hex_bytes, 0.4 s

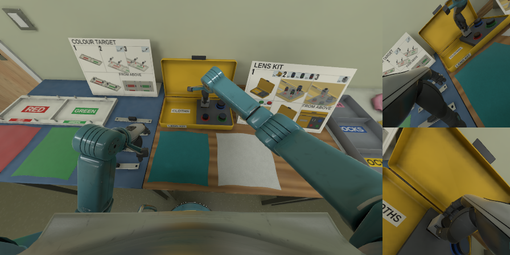R 75 477 519, 0 100 0, 11 0 99, 24, tips 16 29 124, 22 67 125, 4 68 124. L -184 445 231, 0 100 -4, 0 -4 -100, 96, tips 15 12 123, 21 -106 124, 4 -106 125. Base. Head 0 55. Camera 557, 0 82 57, 100 0 0

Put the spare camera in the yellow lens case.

804802871800800800E62800800800800800800800800800800800800800800800000800800800800800800800800800800800800800800
